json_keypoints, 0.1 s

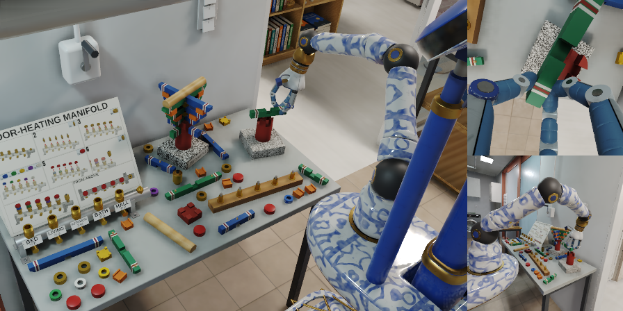R 581 -97 926, 5 29 -95, 94 -35 -6, 11, tips 0 -18 146, 5 10 142, -5 10 142. Base. Camera -427 1038 1964, 56 -52 -64, -63 -77 9
{"arm": {"points": [574.9, -132.1, 1040.6, 566.3, -91.6, 926.9, 594.9, -102.2, 925.1], "thumb": [0.0, -17.7, 146.2], "index": [5.0, 9.8, 142.5], "middle": [-5.0, 9.9, 141.9]}, "base": [0.0, 0.0, 0.000]}

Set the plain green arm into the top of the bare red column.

{"arm": {"points": [597.1, -149.3, 1029.8, 581.4, -107.3, 916.0, 626.1, -123.0, 913.8], "thumb": [0.0, 16.7, 123.6], "index": [-21.7, -12.5, 115.3], "middle": [20.7, -12.4, 115.8]}}
